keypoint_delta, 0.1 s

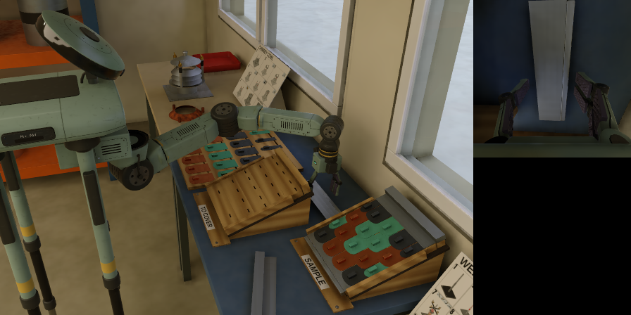R 296 911 1325, -4 100 -1, 96 5 28, 81. Base. Camera 942, 0 50 86, 100 0 0

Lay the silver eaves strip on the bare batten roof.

R500504500499501501499501500 B500500500
